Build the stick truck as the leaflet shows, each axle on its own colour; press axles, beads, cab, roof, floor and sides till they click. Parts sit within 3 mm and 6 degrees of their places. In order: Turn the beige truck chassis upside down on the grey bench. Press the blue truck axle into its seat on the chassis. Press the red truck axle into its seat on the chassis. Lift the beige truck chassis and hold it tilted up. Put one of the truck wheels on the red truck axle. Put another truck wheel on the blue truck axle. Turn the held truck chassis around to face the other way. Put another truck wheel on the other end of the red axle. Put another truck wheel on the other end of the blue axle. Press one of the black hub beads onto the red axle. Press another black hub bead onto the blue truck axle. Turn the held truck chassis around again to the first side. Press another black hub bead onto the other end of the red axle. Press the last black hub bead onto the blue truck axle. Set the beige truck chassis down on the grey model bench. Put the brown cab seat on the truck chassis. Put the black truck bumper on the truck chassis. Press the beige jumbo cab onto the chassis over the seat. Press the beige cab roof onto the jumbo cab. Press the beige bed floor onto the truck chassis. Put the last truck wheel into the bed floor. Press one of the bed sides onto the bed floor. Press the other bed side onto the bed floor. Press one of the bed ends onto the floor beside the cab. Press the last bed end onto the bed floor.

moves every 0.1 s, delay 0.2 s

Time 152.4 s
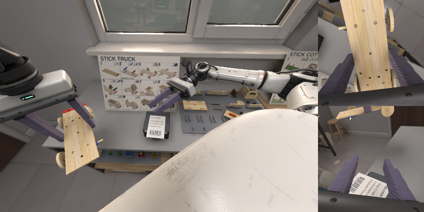C549 R495584318422537449461536585053e607550312 L438573287501600500416500445072e393501228 E467549

R564515502497508479500
R564514502497509479500e511453473
R564514502497509479500
R564514503498510479500
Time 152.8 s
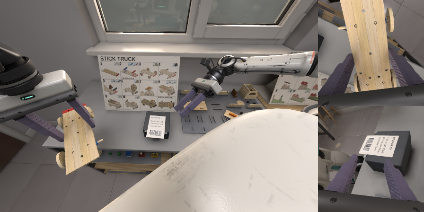C549 R523591319432558456486549586056e617526301 L438573287501600500416500445072e393501228 E467549

R564514503498512479500
R565514503499512480500
R565514504500512481500
R565513504500513481500
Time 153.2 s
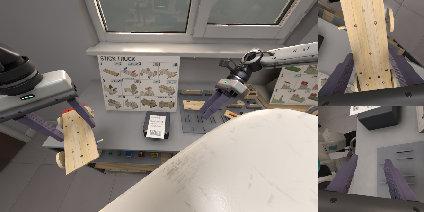C549 R551596321446576465517551584056e619508289 L438573287501600500416500445072e393500228 E467549

R565513503501514481500
R565512503502515482500
R565512504503515482500
R565512504504515483500
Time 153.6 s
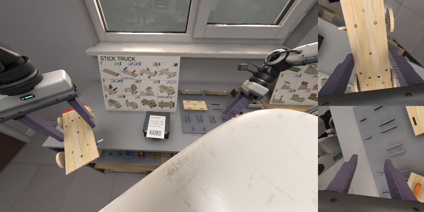C549 R580602323463589475548541578056e616496282 L438573287501600500416500445072e393500228 E467549

R564512504505516484500
R564511504505516484500
R563510504506516484500
R556510503506514486500
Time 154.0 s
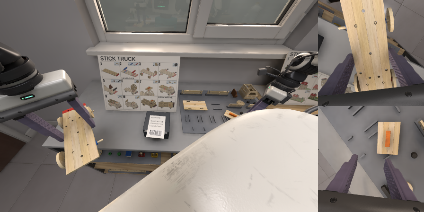C549 R609607325481598488573522565056e614491278 L438573287501600500416500445072e393500228 E467549

R545509503505511490500
R530511502504508493500
R516515501502504496500
R507515500501501498500
